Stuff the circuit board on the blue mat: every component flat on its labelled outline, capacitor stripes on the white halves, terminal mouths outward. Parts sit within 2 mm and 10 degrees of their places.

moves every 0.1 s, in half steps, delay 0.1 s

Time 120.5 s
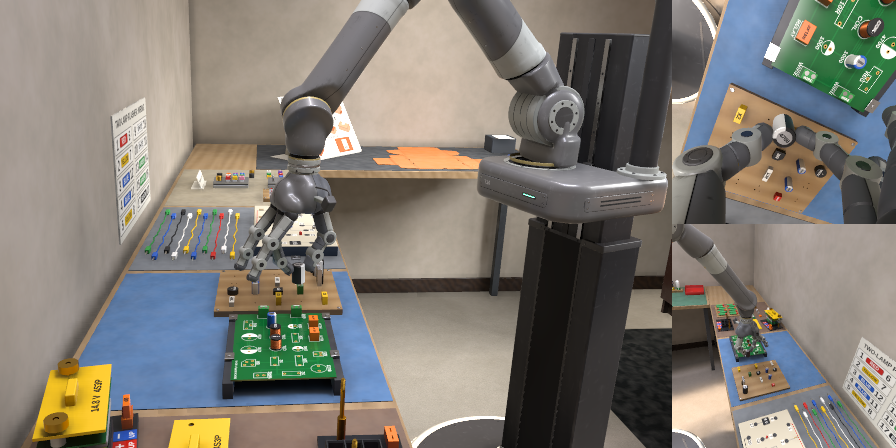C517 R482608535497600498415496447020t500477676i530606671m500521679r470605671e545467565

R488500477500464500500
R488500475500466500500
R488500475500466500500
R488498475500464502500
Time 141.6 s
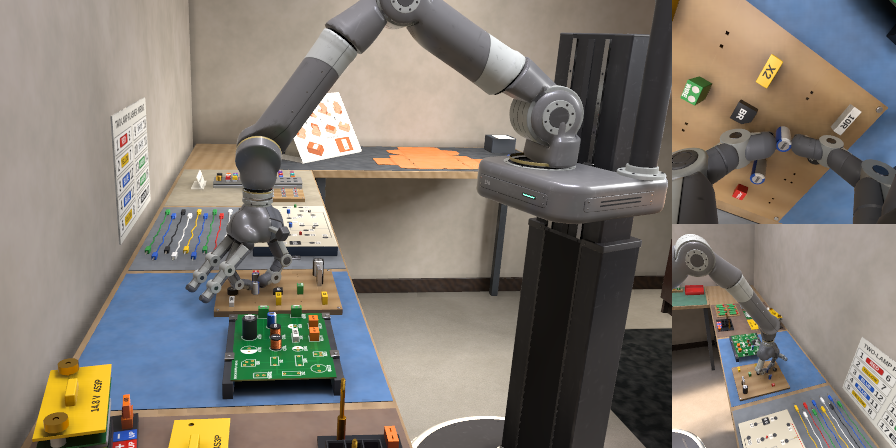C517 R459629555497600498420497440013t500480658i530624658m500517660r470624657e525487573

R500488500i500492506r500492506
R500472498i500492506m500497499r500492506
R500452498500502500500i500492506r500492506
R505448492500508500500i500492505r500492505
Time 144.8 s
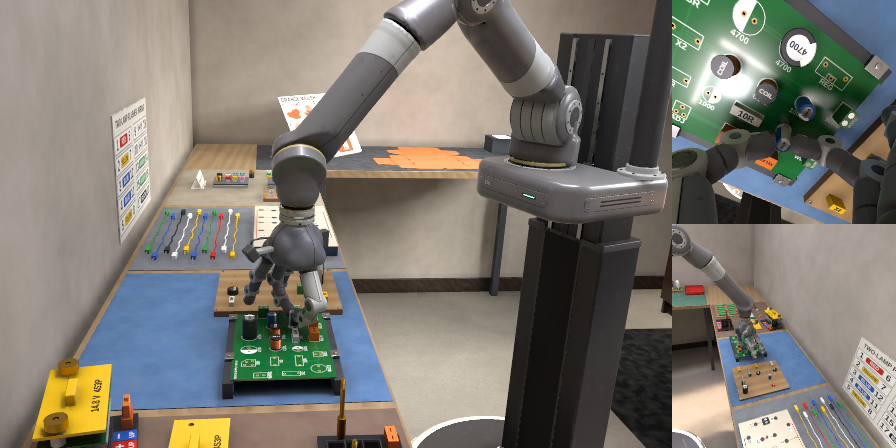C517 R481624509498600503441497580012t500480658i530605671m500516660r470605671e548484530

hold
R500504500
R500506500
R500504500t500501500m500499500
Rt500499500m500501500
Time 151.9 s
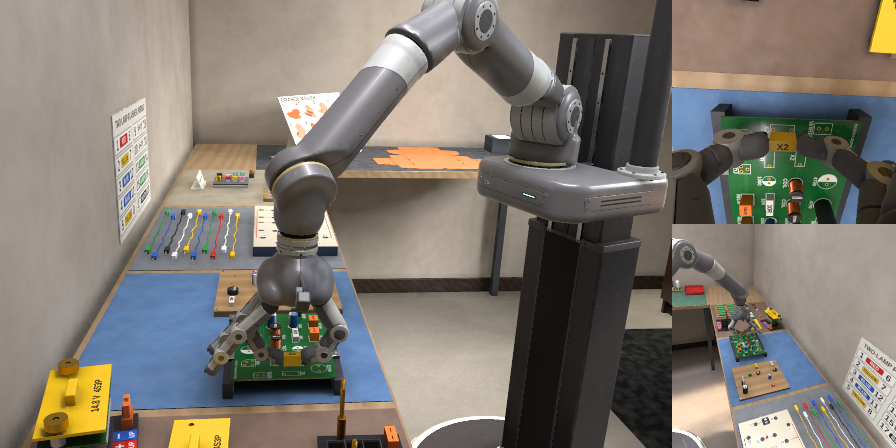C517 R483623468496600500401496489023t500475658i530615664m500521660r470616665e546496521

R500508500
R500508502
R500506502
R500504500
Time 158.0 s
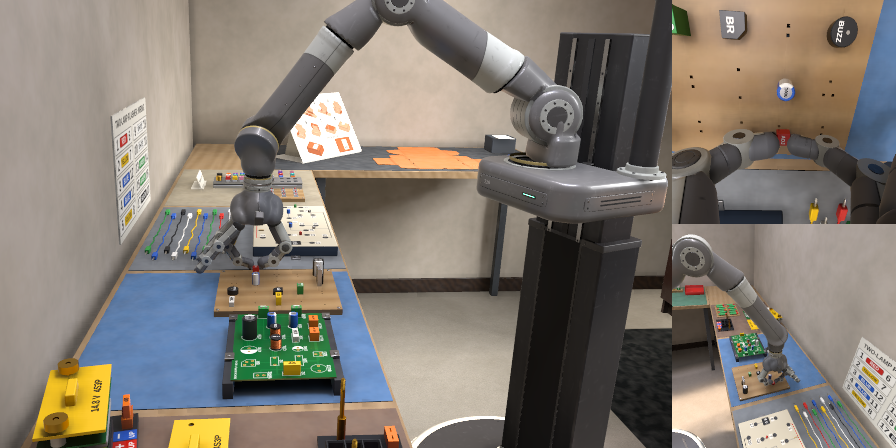C517 R456626580497600500401497488006t500483658i530616664m500513660r470617663e526485580

R516430459i500497502m500497498r500498501
R526448434i500499500
R534466415r500498501e531470467
R537484403i500499500r500497502e526480460
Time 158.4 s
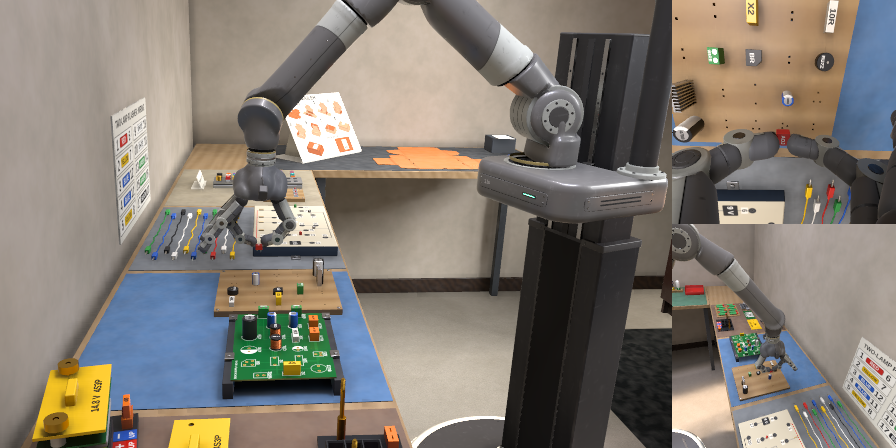C517 R459612571497600500401497489006t500483658i530611667m500513660r470613666e534475575

R539496401
R539500399
R539500399
R539500401
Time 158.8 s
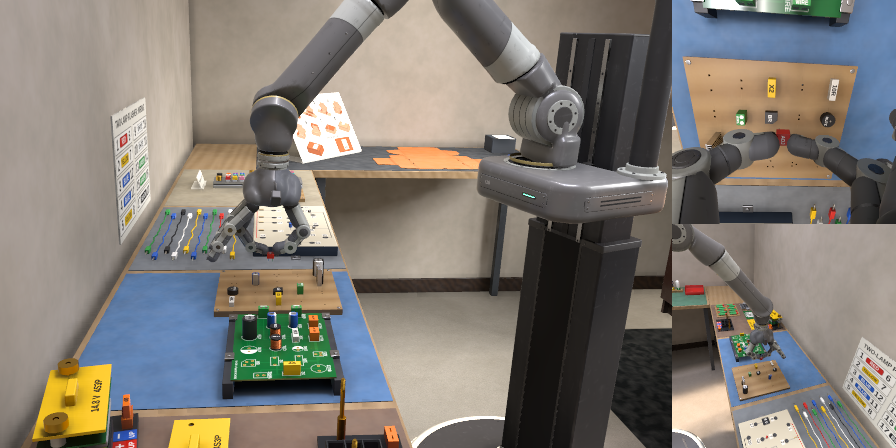C517 R468610549497600500401497489006t500483658i530611667m500513660r470611668e539472565

R539500401498502500500
R539500401
R539500401
R539500401
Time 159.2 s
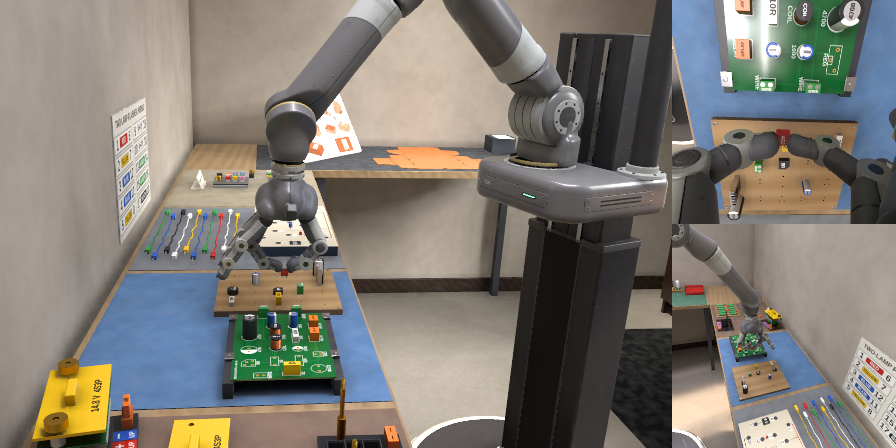C517 R476610527497600500401497490006t500483658i530610667m500513660r470611668e544471554

R539500401
R539500401
R539502401
R536512407
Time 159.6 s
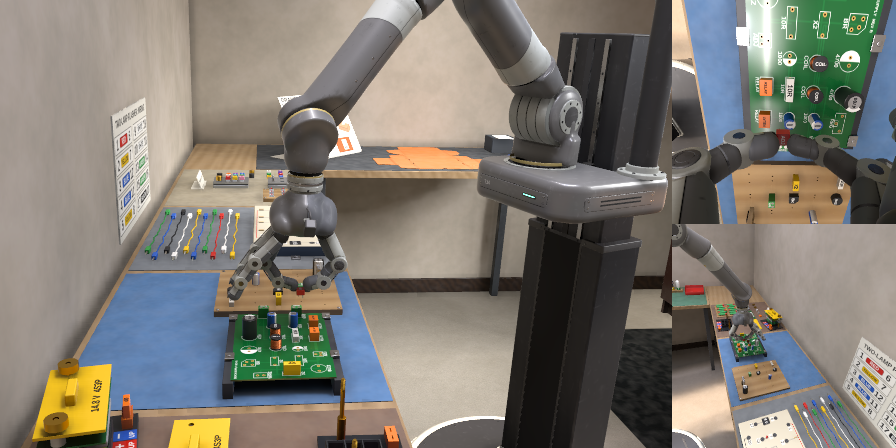C517 R485610504497600500401497490006t500483658i530610667m500513660r470611668e548473543

R531524416
R523540440
R513548465
R505538486
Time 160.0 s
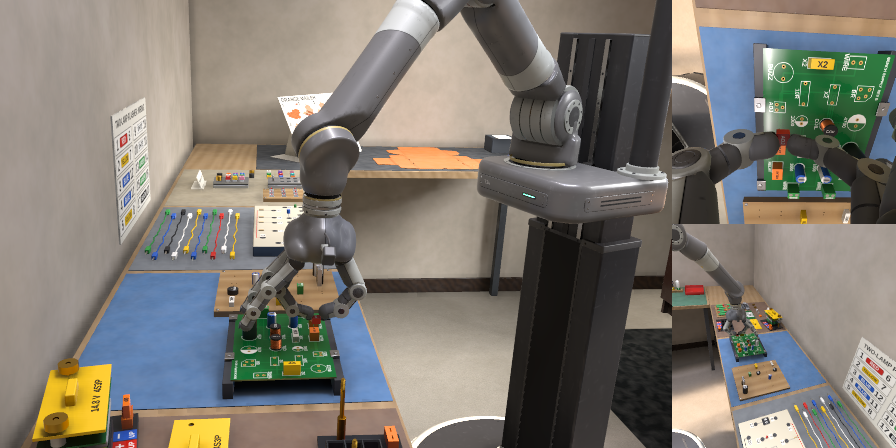C517 R492615486497600500401497489006t500483658i530610667m500513660r470611668e550479532

R502522498
hold
R500502500
hold
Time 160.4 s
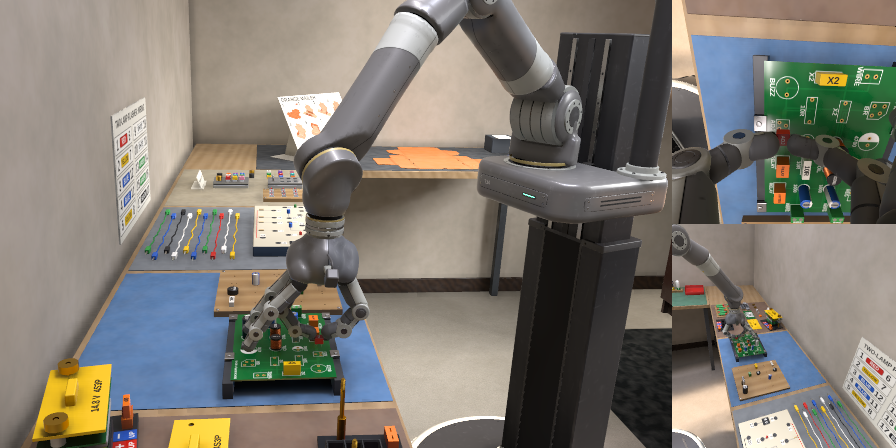C517 R493621484497600500401497489006t500483658i530610667m500513660r470611668e549483530

hold
R500504502
R500510502
R500514500
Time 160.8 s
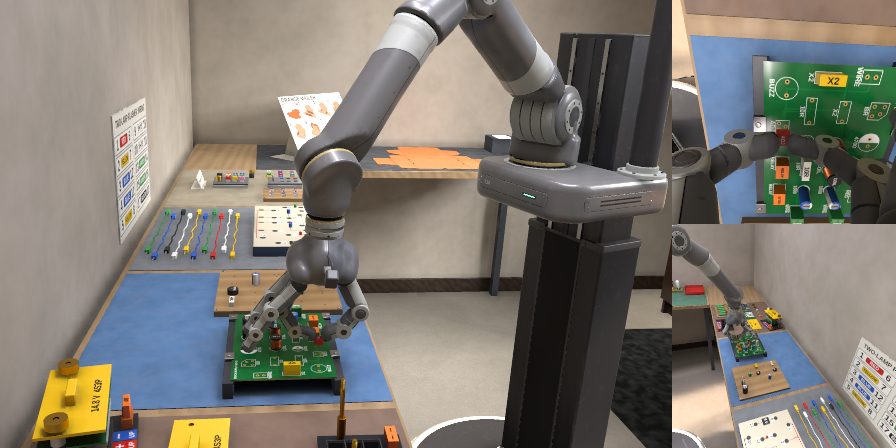C517 R493622484497600500401497489006t500483658i530610667m500513660r470611668e549483530

R500512500
R500510500
R500508500
R500508500
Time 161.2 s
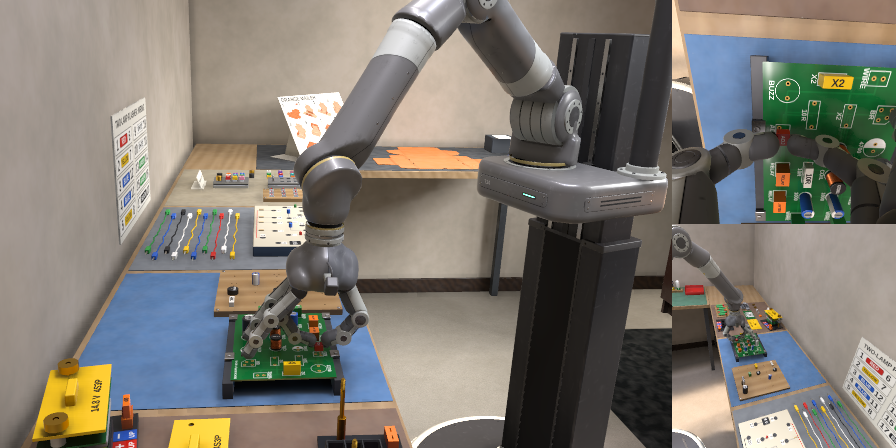C517 R493624484497600500401497489006t500483658i530610667m500513660r470611668e548484529

R500506500
hold
hold
R500504502
R500506502m500498499
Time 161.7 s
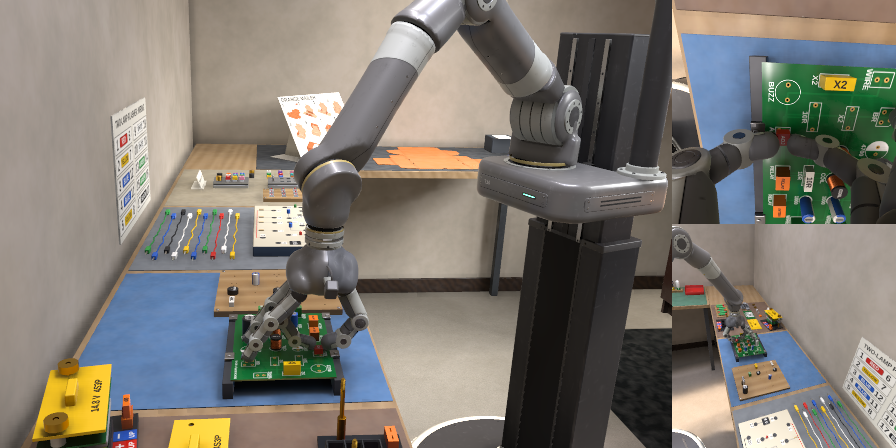C517 R493625484497600500401497489006t500483658i530610667m500513660r470611668e548485529

R500504500t500501500m500499500
Rt500499500m500501500
Rt500497500m500502500
Rt500496500m500504500
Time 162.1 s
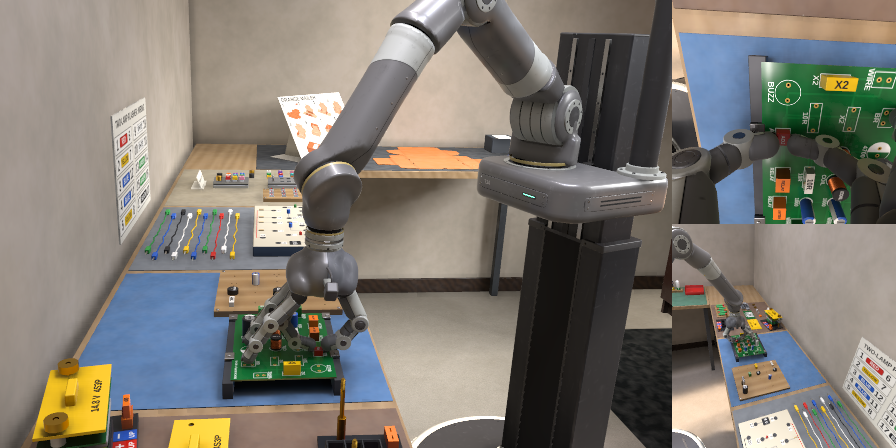C517 R493626484497600500401497489007t500483658i530610667m500513660r470611668e547486529

Rt500498500i500505497r500505497
Ri500509494r500509493
Ri500510493r500510492
Ri500509493r500508493
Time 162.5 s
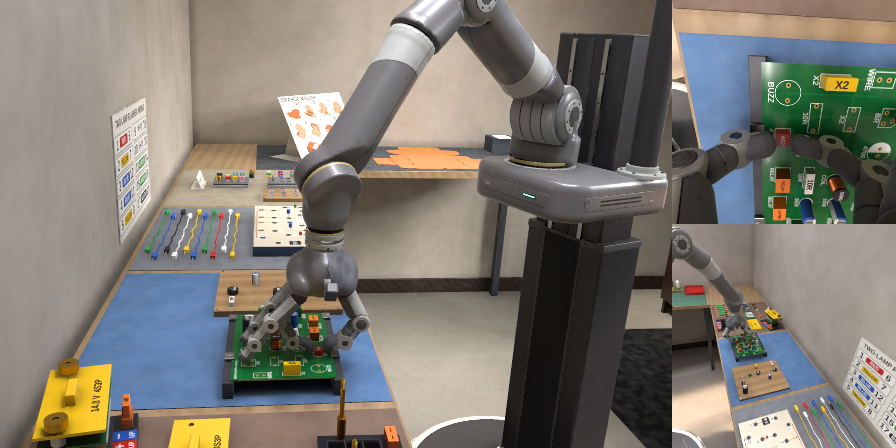C517 R493626484497600500401497489013t500480658i530617664m500517660r470616664e547486529

R500494500r500506495
R500484500i500504497
R500464500r500502498
R500446502i500501499m500501500r500501499
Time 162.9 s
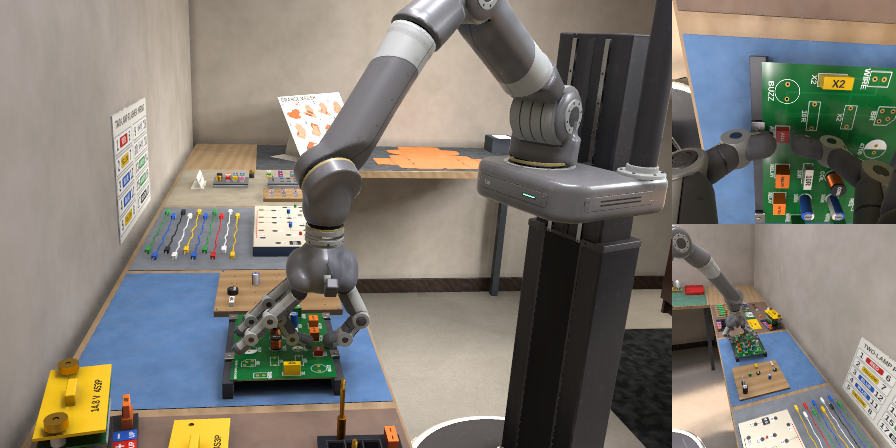C517 R493624484497600500401497489013t500480658i530624657m500517660r470624658e548485529

R501444510
R500454522
R498474546i500502498
R498490570
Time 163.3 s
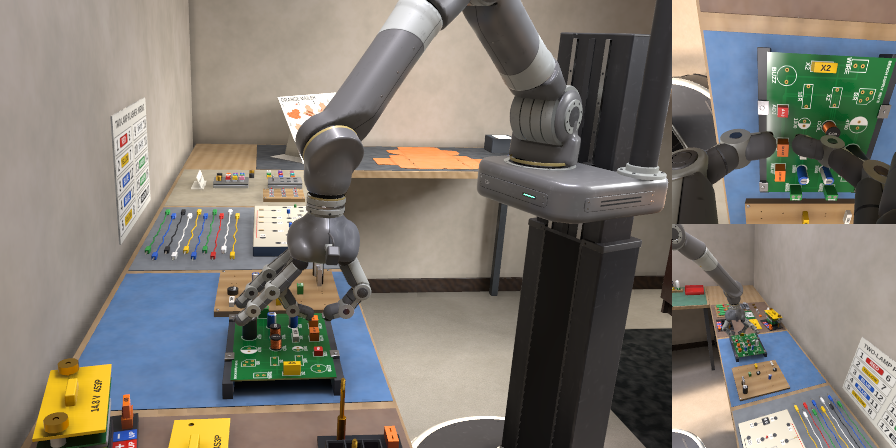C517 R493613488497600499401497489014t500480658i530623659m500518660r470624657e551477533

R498498588i500503497
R497500598
R497500602
R497500602502500500500
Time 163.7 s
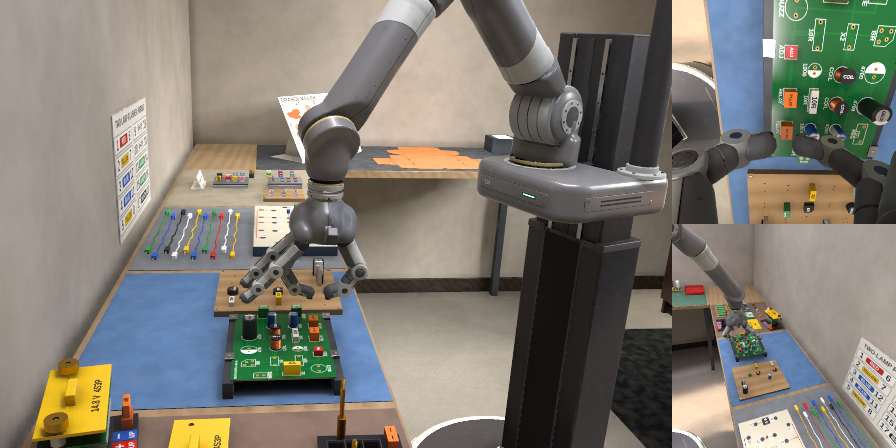C517 R492612508497600499401497489014t500480658i530622659m500518660r470624657e551471543

R497500602
R497500602
R497500602500500500500
R497500600
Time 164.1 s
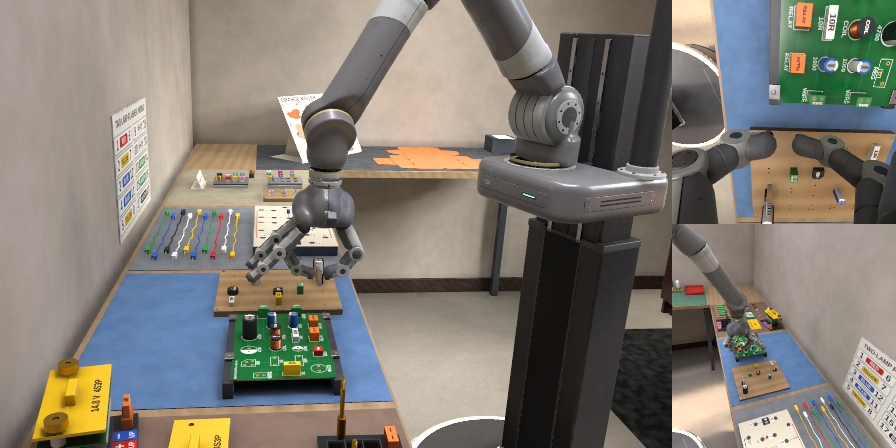C517 R492612531496600500401496489014t500480658i530622659m500518660r470624657e551466554

R497498600
R497500602
R497502600
R498508596500500502500
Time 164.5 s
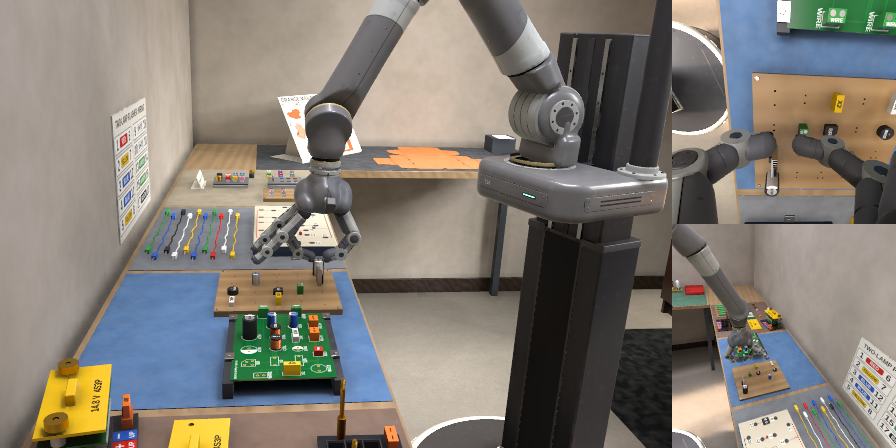C517 R491612554496600499401496489014t500480658i530622659m500518660r470624657e550463566

R499526582
R499542562502500500500
R499552536
R499550516
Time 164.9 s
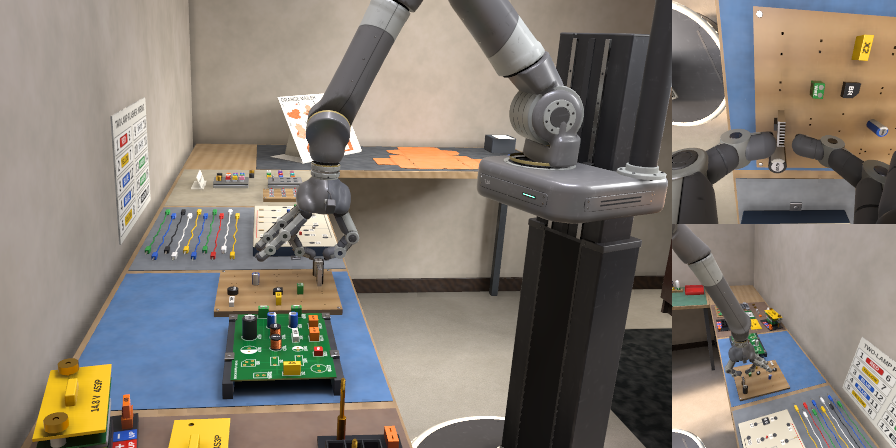C517 R491619570496600500401496489014t500480658i530622659m500518660r470624657e546464575

R500536504
R500518502
R500506500
hold
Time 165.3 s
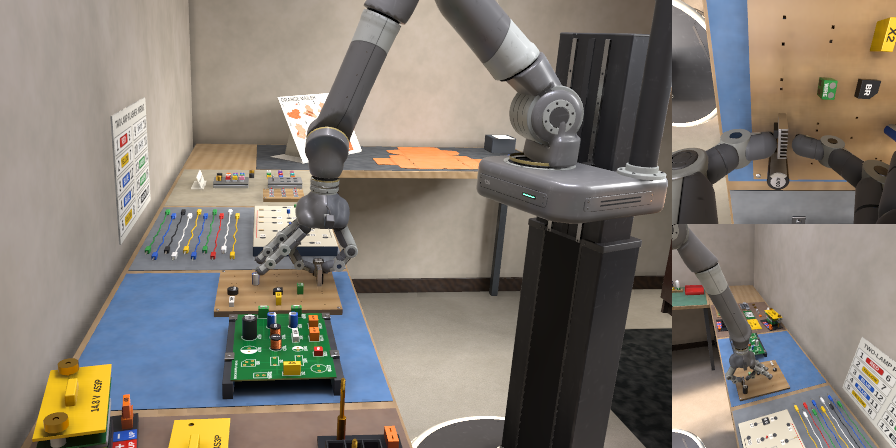C517 R491626571496600500401496489014t500480658i530622659m500518660r470624657e540469576

hold
R500500500
Rt500504500i500502498m500495500
Rt500505500
Rm500495500
Rt500504500i500503497m500494500
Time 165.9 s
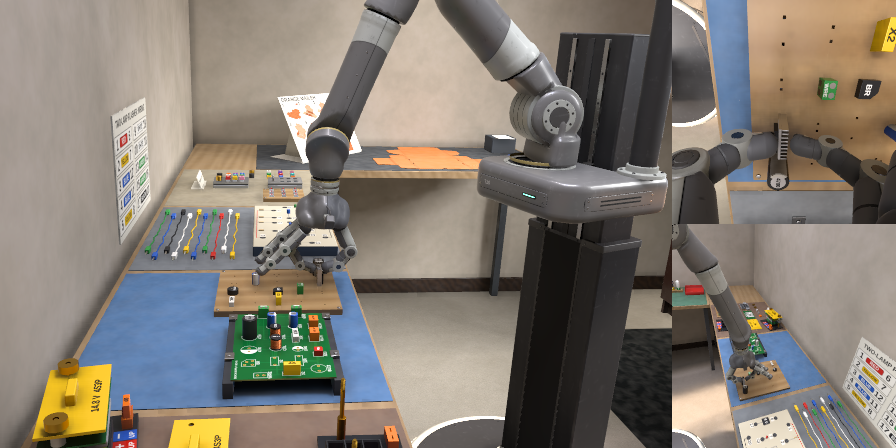C517 R491626571496600500401496489008t500483658i530622660m500515661r470624657e540469576

Rt500500499m500498498
Rt500501498i500500499m500496497r500495505
Ri500497502r500493506
R500494500t500503498i500496503m500495498r500493506
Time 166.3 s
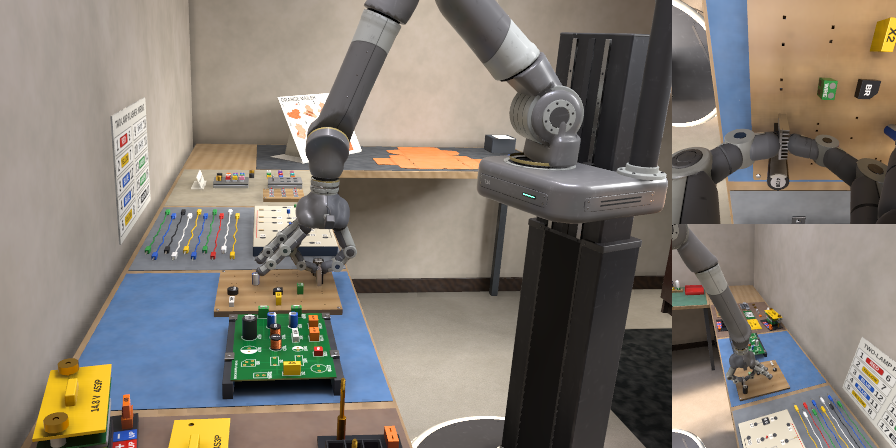C517 R491626571496600500401496489006t500484658i530620661m500513660r470624657e540469576

R500482500i500498501r500493506
R500460500i500501500r500492506
R498442496
R493436483i500503498r500498502
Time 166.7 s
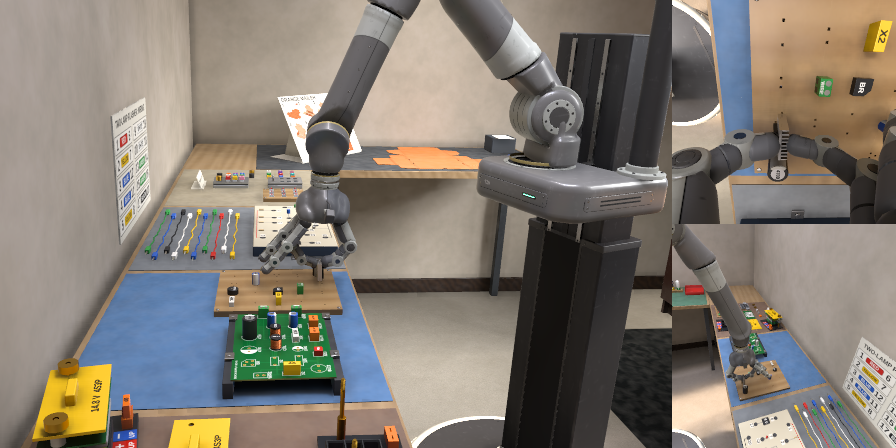C517 R491621571495600500401495489005t500484657i530611668m500512660r470615665e543466576

R485440467i500499500r500498501
R471460441
R461480420
R456494410t500502499i500495503r500497502
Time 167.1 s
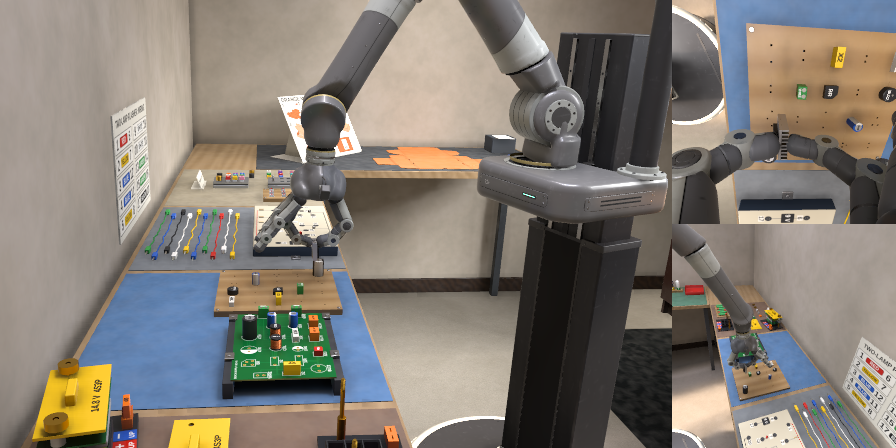C517 R487609564495600500401495489005t500484657i530612667m500512660r470610668e550461573

R456498408i500494504r500496502
R456500408
R454500406
R454500406498502500500
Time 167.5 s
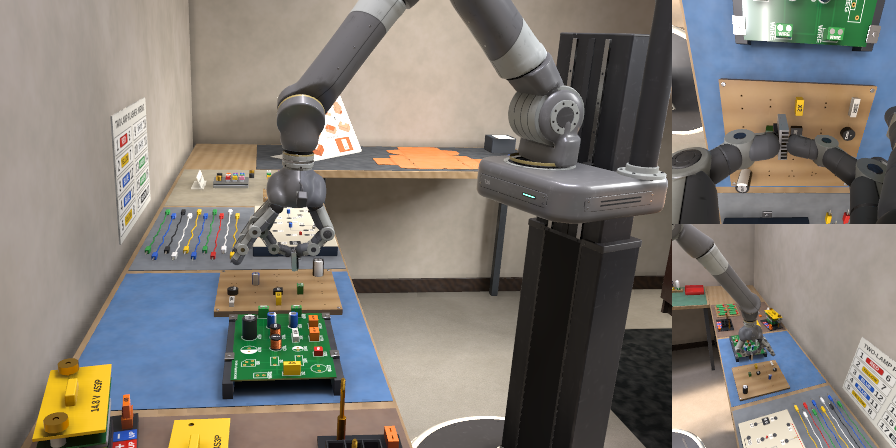C517 R477608543496600500401496489005t500484657i530607670m500512660r470606670e545467562

R456500406
R456504408500500502500
R458510410
R464526425
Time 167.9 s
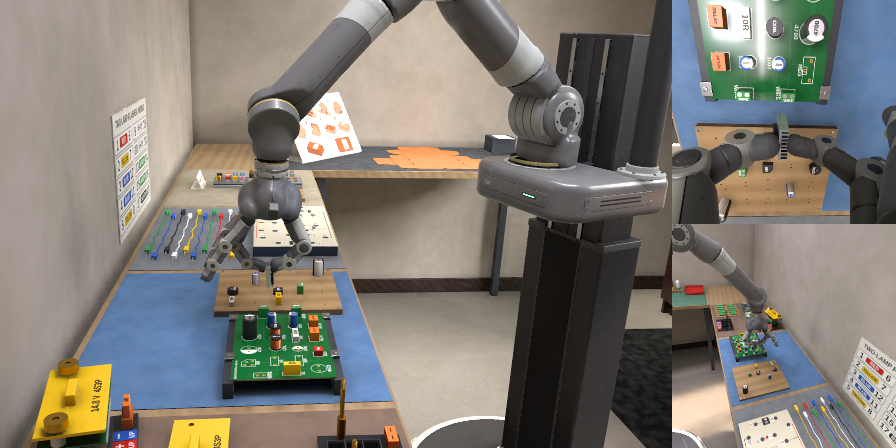C517 R467608522496600500401496490005t500484657i530606671m500512660r470606670e540477551

R473538445
R485532471
R493520487
hold
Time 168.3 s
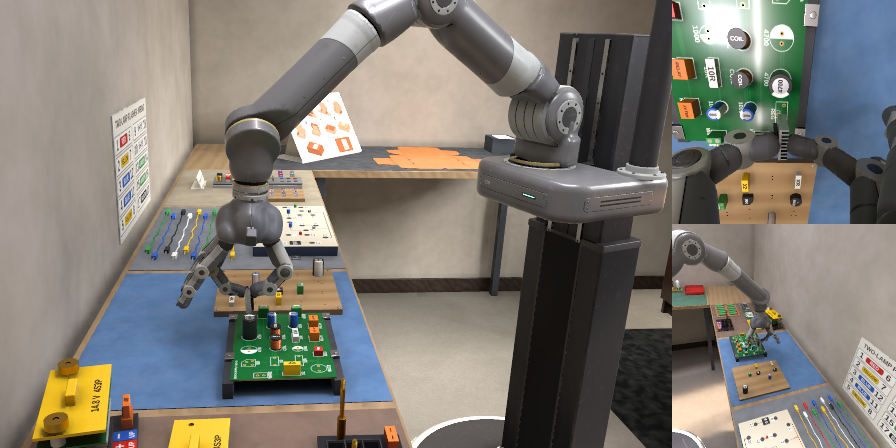C517 R461615509496600501401496490005t500484657i530606671m500512660r470606670e535487544

hold
hold
R500500500
hold
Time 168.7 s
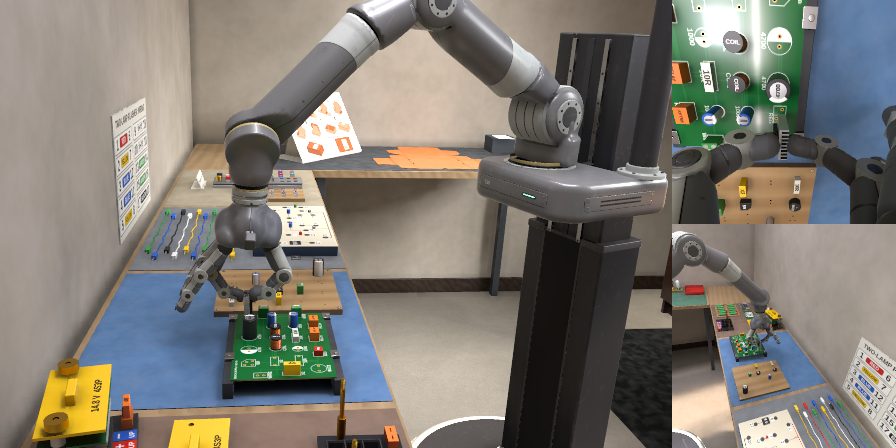C517 R461616509496600500401496490005t500484657i530606671m500512660r470606670e535488544

R500506500
R500510500498502500500
R500512500
R500512500
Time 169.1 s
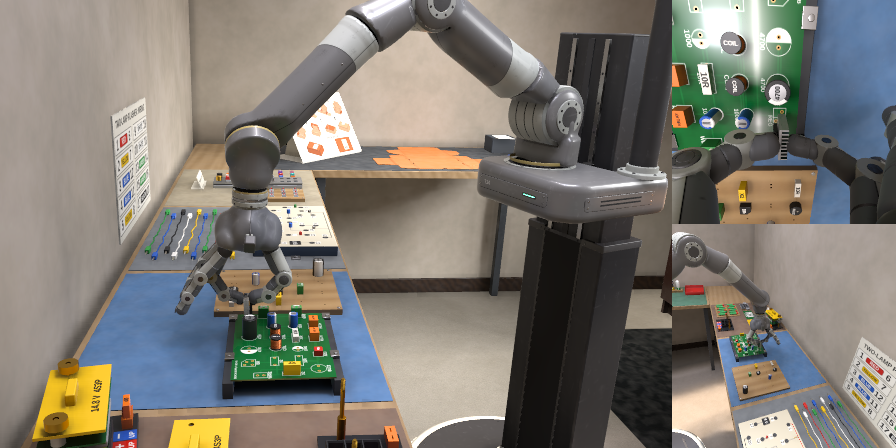C517 R460618509496600499401496491005t500484657i530606671m500512660r470606670e534488544

R500510500
R500508500
R500508500
R500506500
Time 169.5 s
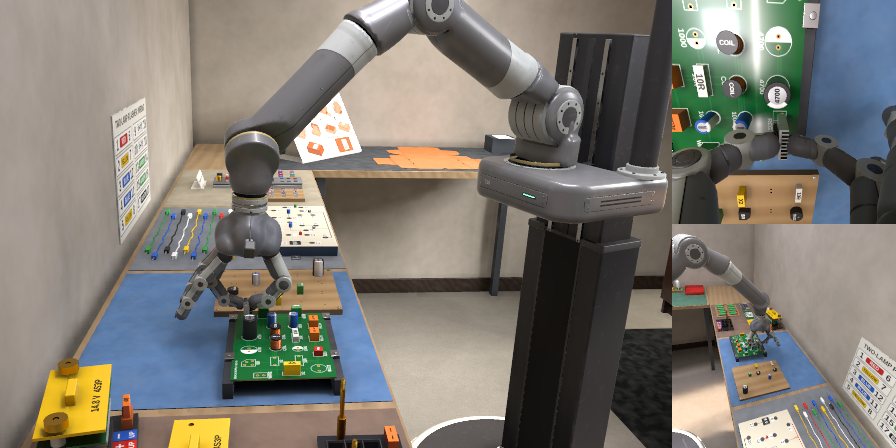C517 R460620509496600499401496491005t500484657i530606671m500512660r470606670e533490543

hold
R500504502
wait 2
R500498502
R500494502
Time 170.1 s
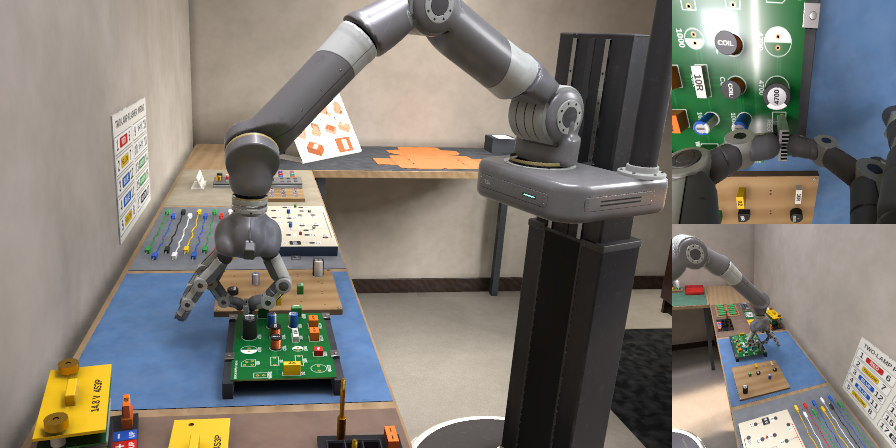C517 R460620509496600499401496491004t500484657i530606671m500512660r470606670e533490543

hold
R500498502500500502500
hold
R500502500
